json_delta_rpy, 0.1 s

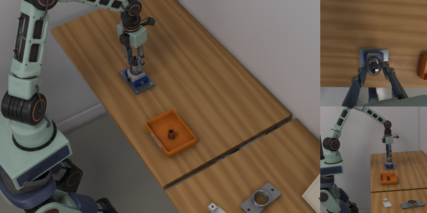R 506 50 99, 0 0 -100, 12 -99 0, 45. Camera -272 -1069 1499, 39 49 -78, 76 -65 -3

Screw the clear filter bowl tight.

{"arm": {"position": {"x": 0.4, "y": 0.9, "z": 0.1}, "rotation": {"roll": 0.0, "pitch": -0.2, "yaw": 0.0}, "grip": 0.45}}
